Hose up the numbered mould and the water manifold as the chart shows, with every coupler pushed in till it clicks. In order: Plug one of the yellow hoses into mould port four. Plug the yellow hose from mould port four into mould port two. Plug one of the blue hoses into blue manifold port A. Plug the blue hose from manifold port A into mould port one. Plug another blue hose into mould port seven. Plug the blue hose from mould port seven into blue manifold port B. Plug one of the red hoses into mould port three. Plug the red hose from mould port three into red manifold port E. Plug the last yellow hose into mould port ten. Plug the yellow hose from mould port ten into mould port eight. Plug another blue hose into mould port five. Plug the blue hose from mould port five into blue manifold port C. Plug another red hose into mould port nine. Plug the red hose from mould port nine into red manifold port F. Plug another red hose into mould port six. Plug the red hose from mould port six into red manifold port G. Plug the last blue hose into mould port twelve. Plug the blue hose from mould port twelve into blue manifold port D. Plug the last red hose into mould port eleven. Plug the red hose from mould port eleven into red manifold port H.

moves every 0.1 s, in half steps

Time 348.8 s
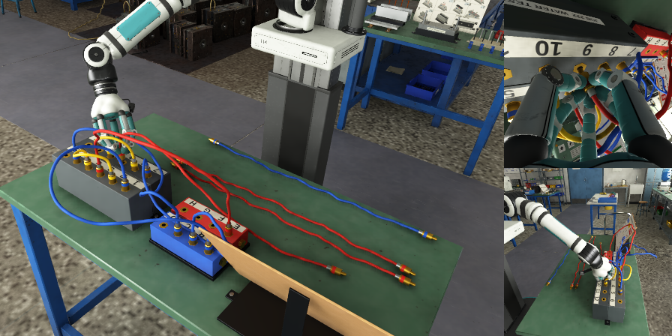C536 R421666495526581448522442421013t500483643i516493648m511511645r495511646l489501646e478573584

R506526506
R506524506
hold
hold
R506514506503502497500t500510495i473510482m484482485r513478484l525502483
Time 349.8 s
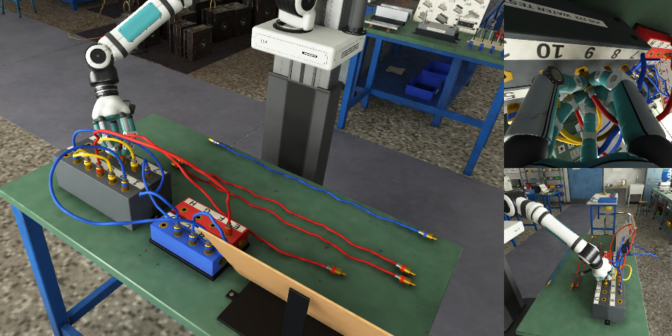C536 R421668495525582449523444421011t500485642i516492647m511509645r497510645l490502645e478573584

R506534506
R506536506
R506540506
R506544506
hold
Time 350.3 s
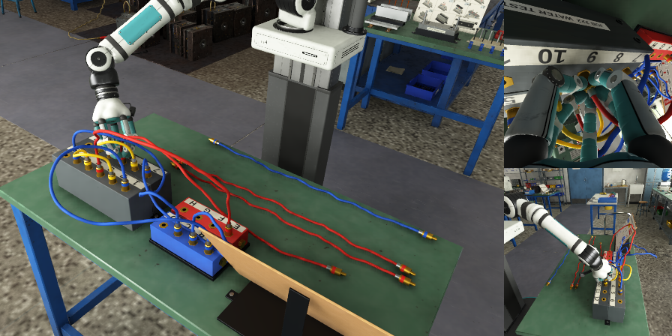C536 R422670495525582449524443421011t500485642i516493647m511509645r498511645l490502645e478575584

hold
hold
R507528504
R504520504
R504516504
R504512504
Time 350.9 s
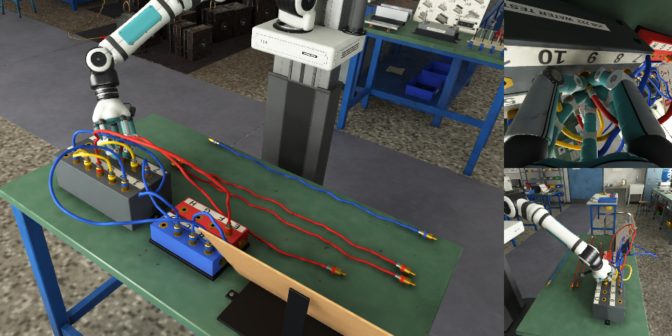C536 R422670495525582449524444421011t500485642i516492647m511509645r498510645l490502645e478575583

R504508504
hold
R504508504
hold
Ri462517465r512467469l532498473
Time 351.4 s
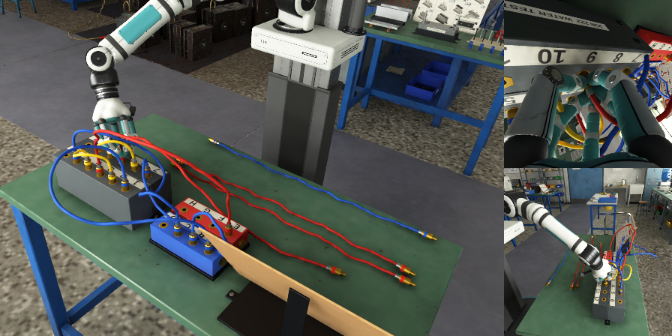C536 R422669495525583449523444420011t500484642i514491647m511507644r504512644l495508641e478574584

hold
Ri462516465m477475471r513468470l531499473
Rt500514491i471513476m482482480r508475479l522498482
Rt500502499i490507491m491500495r496491494l501493497
Rt500493504i506502499m500513503r485506502l485488504
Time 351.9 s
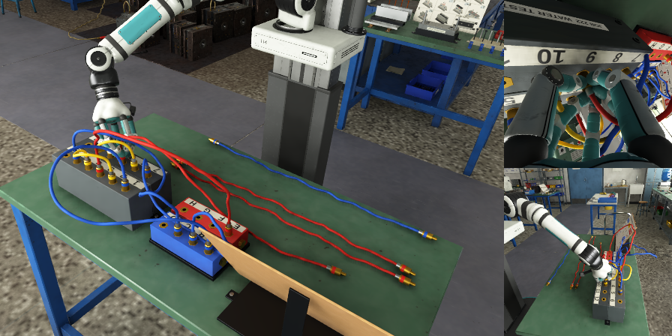C536 R422669495525582449523444420012t500484643i514491647m512504643r504513643l494508641e478574584

Rt500492504i509501500m502516504r484508503l481487505
Rt500492505i510501502m505515505r486507504l482485506
Rt500496502i507500501m504511503l483485505
Rt500499500i502500500r495501501l486482505
Rt500501499m501505501l487481505
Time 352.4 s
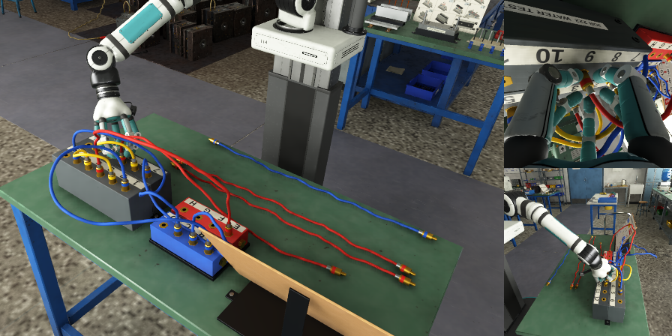C536 R422669495524582449523444421034t500475647i524493647m515522648r487520647l479500644e479573584

Ri499500500m500502500r497499500l488481505
Rl489482504
Rm499499499
R500512506t500498500i502499500m501501499r498503500l488483503
R500490506t500495500i505498500m503503499r497506500l485483502
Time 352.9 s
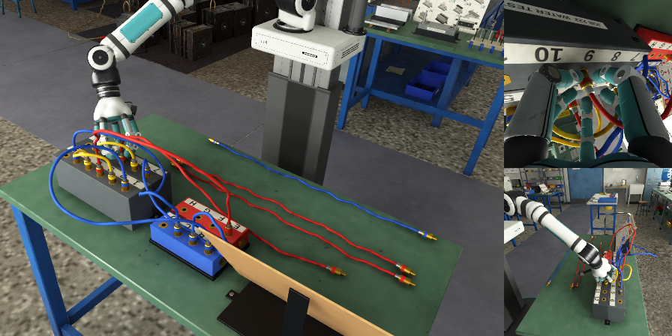C536 R422668495524583449524444421034t500476647i523493647m515523647r485518646l476493646e479573584

R497466511r496507501
R484456535i503499500m503503500r497508501l487485501
R474458562r497508501l489488501
R490466585m501500500l490490501
R514470601m499498500r496506501l490490501
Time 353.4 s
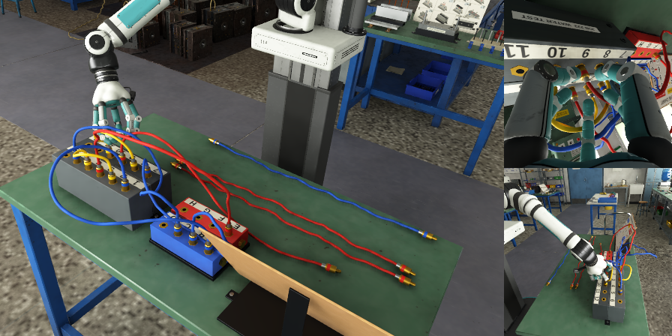C536 R421660505526582449523443421045t500471647i527491647m519526646r483525646l467485648e479562589

R545484610r499501501l496495501
R567492603m499498500r501497500l507509499
R585494584507506496500l509512499
R601490558513518490500l509510498
R610488516519528485500r501499500l505505499
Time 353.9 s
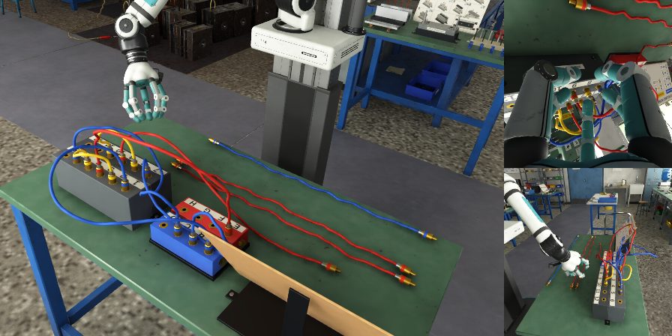C536 R439656529525583450515445417043t500471647i527491647m518524646r482524647l470489647e488537601

R608488479523538481500r501499500
R605490456524542479500
R603488451523542481500
R601488452523544483500
R600488453523546483500
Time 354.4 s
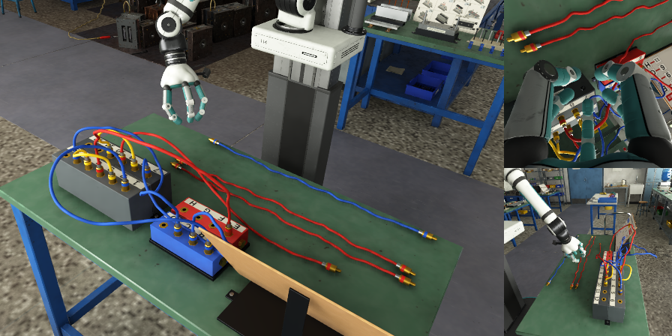C536 R467653519521589459473465410042t500471647i527491647m518524646r483523647l472491647e505527596

R600488453521546482500
R601488452521546485500
R601488452520546486500
R600488450520548486500
R600488453520548486500
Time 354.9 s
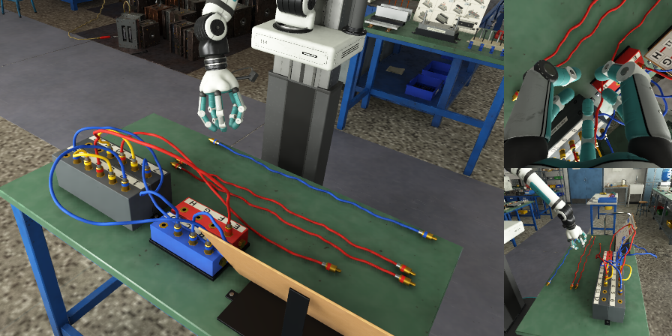C536 R494649506518593469433488427042t500471647i527491647m518524646r483523647l472491647e520523591

R600488453520548489500
R600488453519550490500
R598488452519550490500
R600488453519550490500
R598488452517550492500
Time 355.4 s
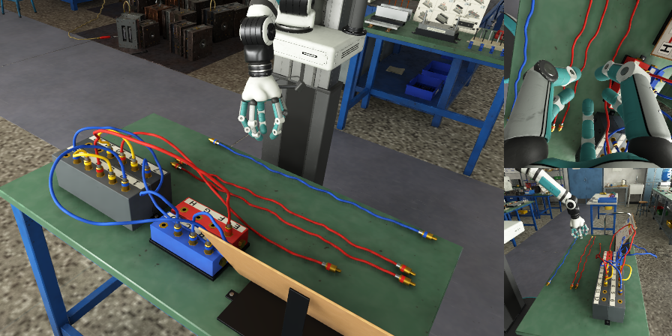C536 R521646492514597479407506464042t500471647i527491647m518524646r483523647l472491647e533524584

R600488453517552495500
R600488453517552495500
R600488453516550496500
R598488452517550497500
R598488452516552499500
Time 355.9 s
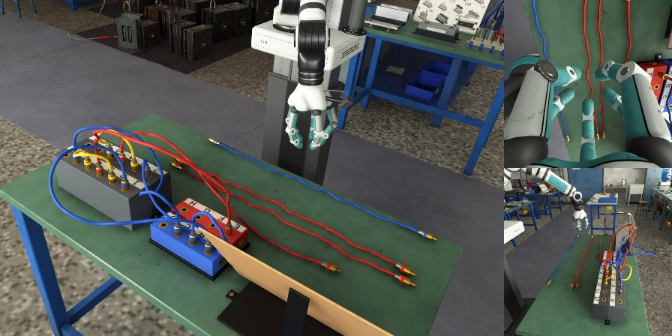C536 R548642479509599490401511512042t500471647i527491647m518524646r483523647l472491647e545531574

R597490453514552500500
R587490460511546500500
R573492466510538499500
R547494479506524500500
R518498493503510500500
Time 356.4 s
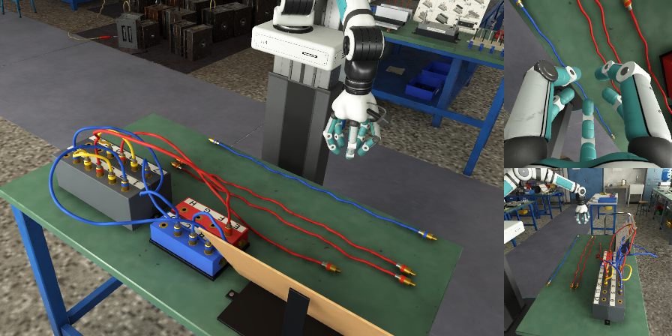C536 R569640469506600498413506549042t500471647i527491647m518524646r483523647l472491647e555542565

hold
hold
hold
hold
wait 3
B501501500
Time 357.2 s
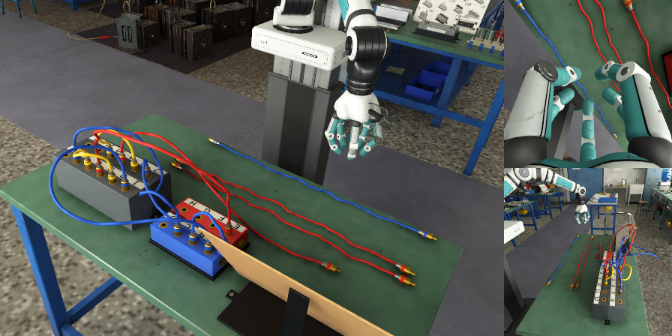C536 R570640469506600498413507549042t500471647i527491647m518524646r483523647l472491647e555543565

B507509500
R499500501 B517521500
B525530500
B527533501
B523529501
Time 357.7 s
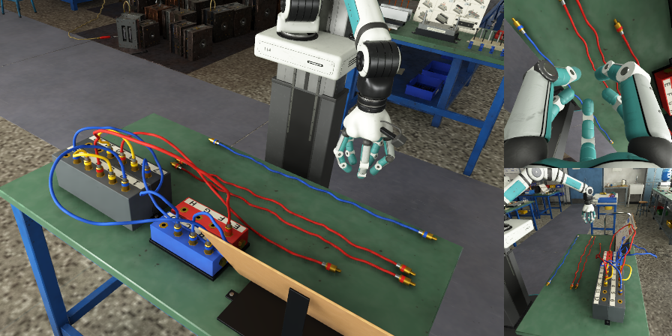C536 R574641450507600499413506549042t500471647i527491647m518524646r483523647l472491647e559542551

B515519500
hold
hold
hold
hold
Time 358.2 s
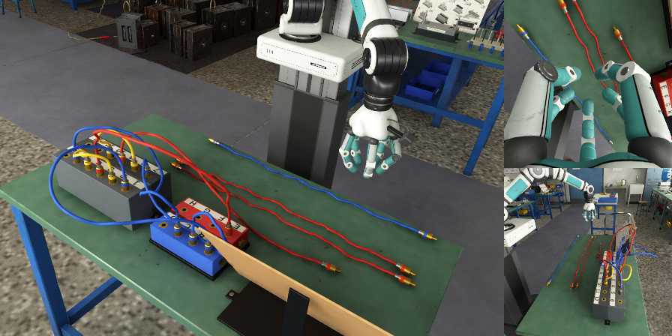C536 R575639449507600498413507549042t500471647i527491647m518524646r483523647l472491647e560540547

hold
hold
hold
hold
R499502504
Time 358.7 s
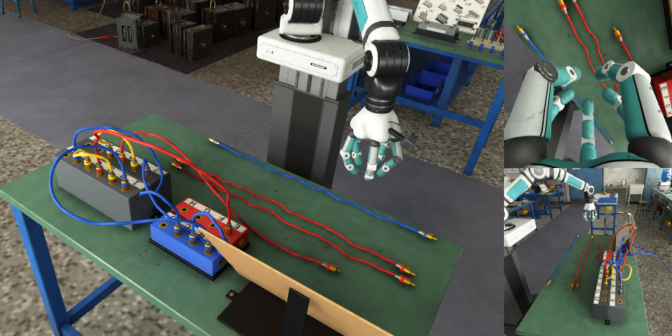C536 R575640448506600498413507549042t500471647i527491647m518524646r483523647l472491647e561540547

R500514503e497534486
R501530504e497550486
R500544506e497560486
R499552504e497562486
R499546504e497562486
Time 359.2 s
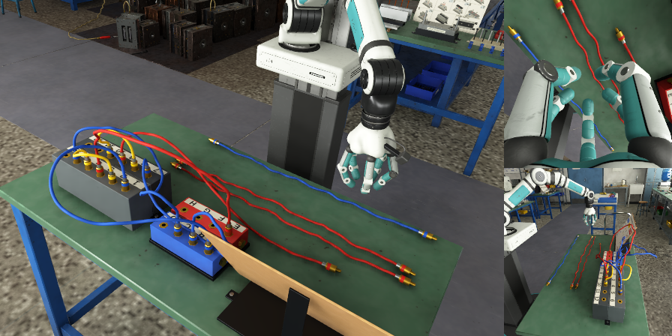C536 R575651448506600498413507549042t500471647i527491647m518524646r483523647l472491647e561549546

R499542504e497562486
R500540506e499560487
R500542506e497560486
R500538503e497560486
R500530503e497556489
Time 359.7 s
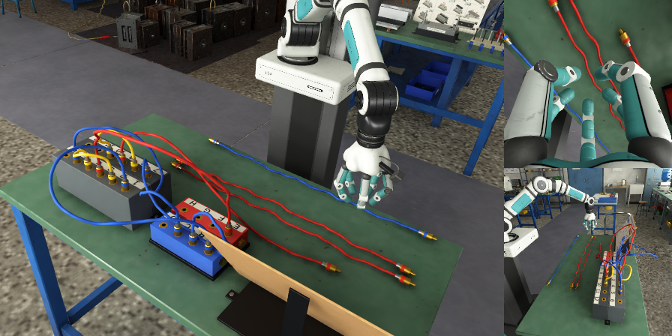C536 R575662448506600498413507549042t500471647i527491647m518524646r483523647l472491647e561560546

R499514504e496542490
hold
R500498503
hold
hold
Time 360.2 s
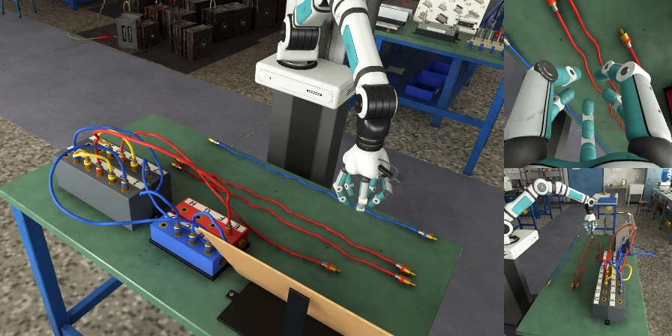C536 R575663448506600498413507549042t500471647i527491647m518524646r483523647l472491647e561564547

R487518487499500499500
R475538469
R460560450497500497500
R456570440496500496500
R451576438496500496500
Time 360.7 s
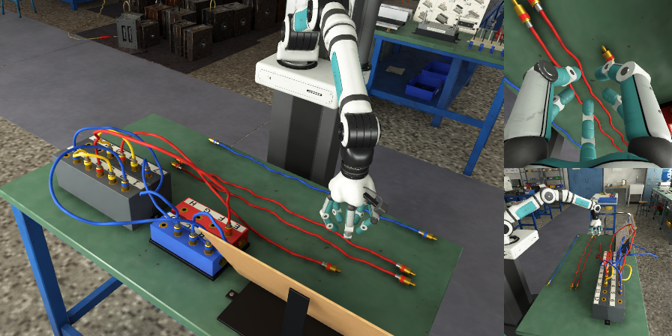C536 R567676436509600497413509549042t500471647i527491647m518524646r483523647l472491647e557577538

R458576446494500497500
R471570467494500497500
R486556488
R494530500
hold
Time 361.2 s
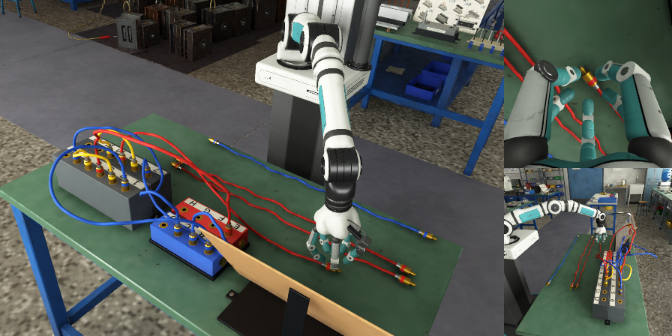C536 R561691428511599495414512549042t500471647i527491647m518524646r483523647l472491647e554596531

hold
hold
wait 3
R501496507
hold
hold
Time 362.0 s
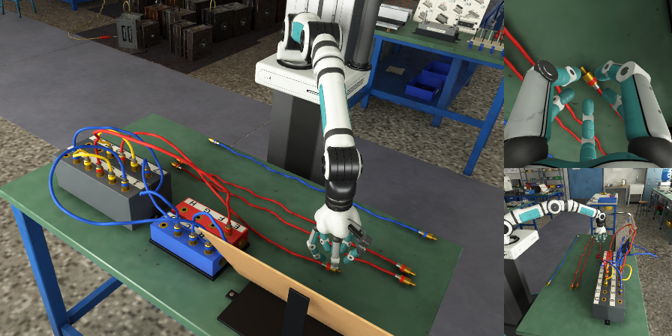C536 R561690428511599494414512549042t500471647i527491647m518524646r483523647l472491647e554595531

hold
R491510511
R486522517500498500500
R487526515
R494522511497498500500
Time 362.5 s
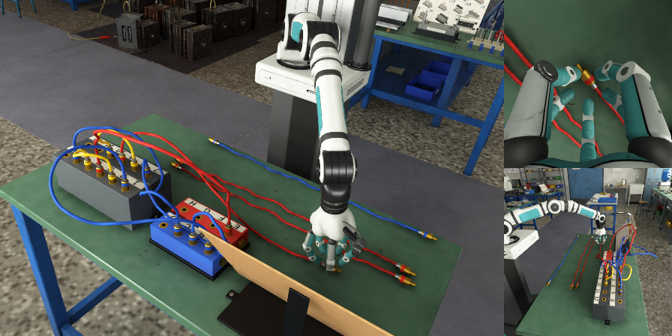C536 R559694430511599495413512548042t500471647i527491647m518524646r483523647l472491647e553595531

R500518508
R501514504
R501514504
R501510504
R501508504500500500500
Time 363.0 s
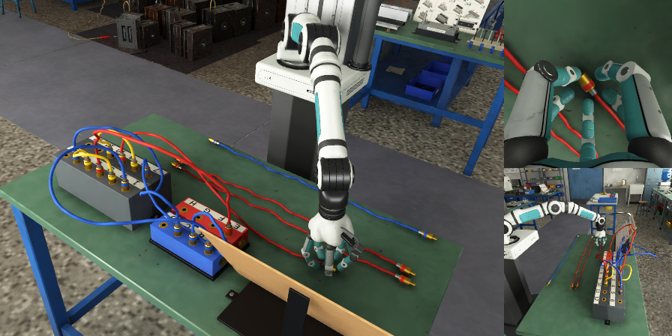C536 R559698430511599494413512547042t500471647i527491647m518524646r483523647l472491647e553597531

R501508504
R503508506
R503508506
hold
hold
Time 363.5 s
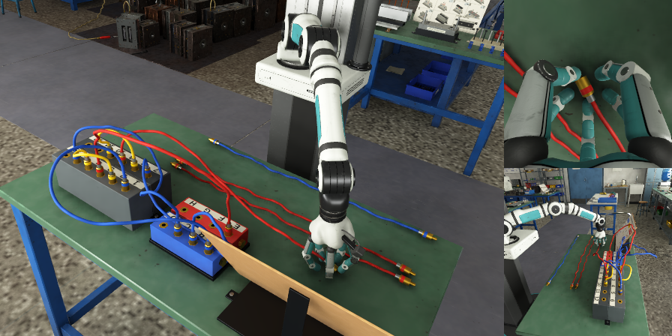C536 R560700430511599494413512547042t500471647i527491647m517524646r483523646l472491647e553599530

hold
Rm499500500
hold
Rr500501500
R498502507500502500500t500502500i499501500m500499500r501499500l502501500
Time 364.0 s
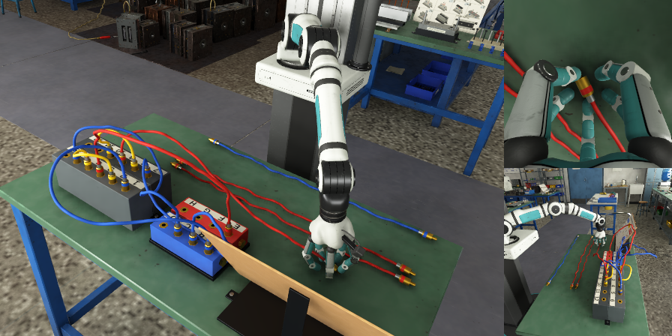C536 R560700430511599494413512547042t500471647i527491647m517524646r483523646l472491647e553599530

R500504508500506500500t500505500i495502500m498496500r503496500l505502500
R500504508500512500500t500500501
R501502510499512499500t500499500i495501500m497497500l505502500
R503502509499512499500i495501500m497497500r502496500l505502500
Ri495501500m497497501r502497501l505502500
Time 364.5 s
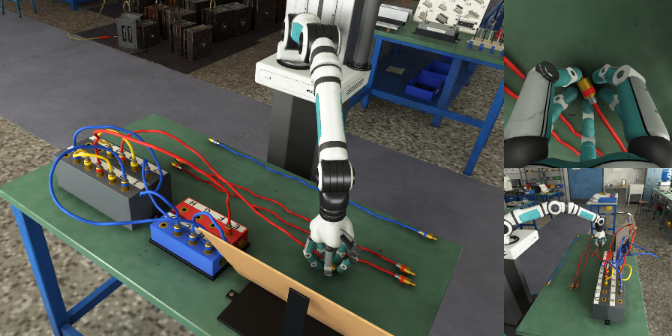C536 R560700430511599492417513555034t500472646i522493647m514519646r487519646l478493647e553596531

R500502506499502499500i495502500m498497501r502497501l506502500
R498500507492500489500i495502499m498497500r502497500l506502499
R497500508486498477500i495502500m497496500r503496500l506502500
R494500508479496467500i495502500m497496500r499500500l505501500
R494498508475496460500i500500499m500501500r499501500l503501500
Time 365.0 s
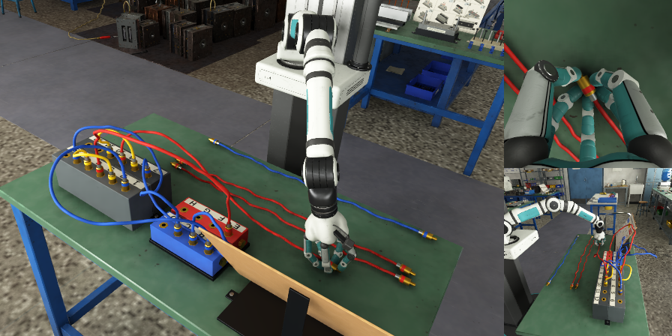C536 R560700431525595484420530552027t500472647i516495648m511514647r489514647l485495648e549590533

R493498510472496457500t500502499i497501497m499499498r502498498l504501497
R491500508472494457500
R490498507472494457500m498499499r502498499
R491498506474496456500i497501499l503501498
R493496507474496456500
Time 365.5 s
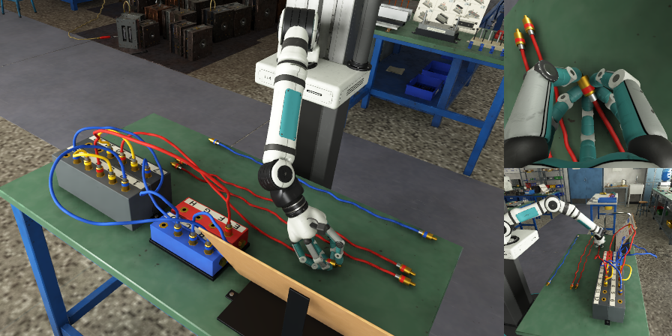C536 R560699431559572465438569537026t500472646i516495646m511514645r489513646l485495647e537589534

R493494507472496454500
R493490507474496453500m499500500
R494486506475496457500t500501500
R496488504483496471500
Rm499499500
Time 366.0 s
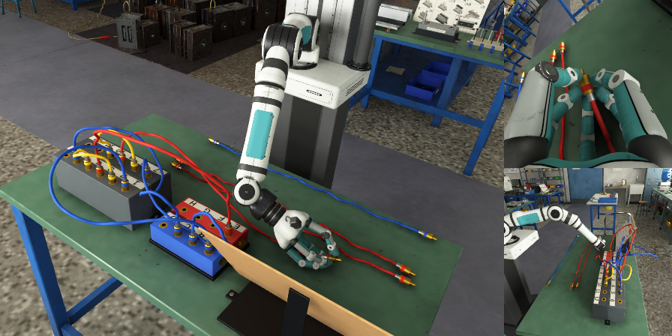C536 R559696432581539456466592518024t500474646i516495646m510514645r490513645l485495646e529601533

hold
hold
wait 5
Rt500503499i493502497m497496498r504496498l507502497
Rt500507497i488503493m494492494r507492495l512504493
Rt500509496i485504491m492490492r508490493l515505491
